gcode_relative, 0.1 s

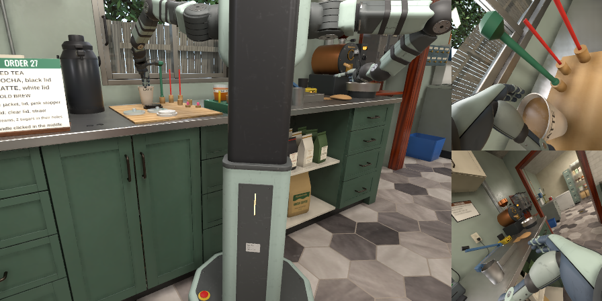R 417 -377 1092, 76 63 -18, 64 -77 0, 81, tips 13 -16 101, 18 94 102, 3 95 103, -11 95 99. L 532 619 1022, 1 0 -100, -96 -28 -1, 81, tips 13 18 100, 18 -96 100, 3 -97 101, -11 -98 98. Base. Camera -902 2 1131, 95 12 -30, 12 -99 1

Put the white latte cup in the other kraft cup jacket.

T1 G91 G1 X0.0 Y0.0 Z0.0 A0.0 B0.0 C0.0 S80.4
T2 G91 G1 X-0.2 Y-0.1 Z-2.0
